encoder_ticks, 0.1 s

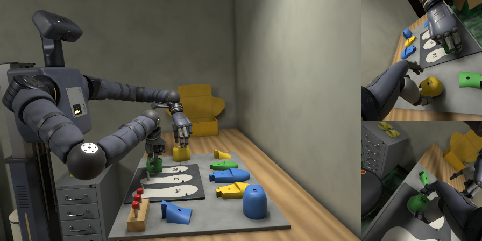R joints 54 32 -69 112 76 -67 -26, 399 6 52, 1 0 -100, -10 100 0, 40, tips 16 19 124, 24 74 125, 6 75 125, -10 43 56, -22 42 51. L joints 70 56 -78 108 88 -53 -16, 500 157 94, -1 0 -100, -43 90 0, 73, tips 15 -3 124, 24 -91 125, 7 -91 125, -10 -40 66, -21 -39 60. Torso joints 665. Camera 608 -1006 402, -8 98 -17, 100 7 -6
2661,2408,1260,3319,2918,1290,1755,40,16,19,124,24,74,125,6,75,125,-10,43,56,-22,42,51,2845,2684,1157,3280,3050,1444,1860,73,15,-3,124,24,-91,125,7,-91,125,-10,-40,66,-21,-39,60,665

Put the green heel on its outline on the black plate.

2660,2407,1260,3317,2917,1291,1753,25,16,29,122,23,69,124,6,70,124,-10,43,56,-21,41,52,2845,2684,1157,3279,3050,1444,1860,73,15,-3,124,24,-91,125,7,-91,125,-10,-40,65,-21,-39,60,665
